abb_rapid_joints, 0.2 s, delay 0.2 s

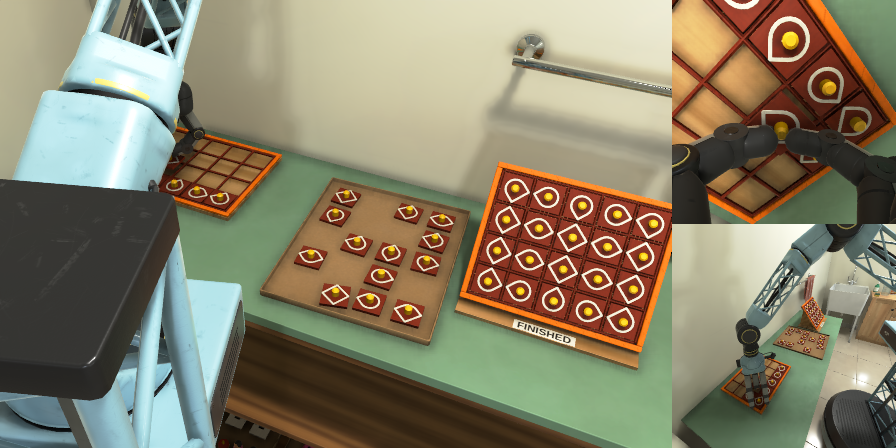R joints 6 57 28 91 -29 41 -84, 764 179 44, -4 7 -100, -45 89 8, 6, tips 0 -17 158, 30 111 167, 0 11 160, -30 110 168. Torso joints 539. Camera -282 -245 772, 76 4 -64, 9 -100 4
MoveAbsJ [5.9,56.6,27.6,90.7,-28.7,41.3,-84.1], vmax, fine, tool0;
g_MoveTo 5.5;
Set_thumb [0.0,-17.5,158.1];
Set_index [30.3,110.7,167.5];
Set_middle [0.0,11.4,160.1];
Set_ring [-30.3,110.3,167.6];
Set_torso [538.6];

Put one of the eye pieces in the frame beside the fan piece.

MoveAbsJ [5.6,57.1,27.5,90.5,-28.8,40.8,-83.9], vmax, fine, tool0;
g_MoveTo 0.0;
Set_thumb [0.0,-15.6,157.4];
Set_index [30.3,110.7,167.4];
Set_middle [0.0,8.1,158.6];
Set_ring [-30.3,110.4,167.5];
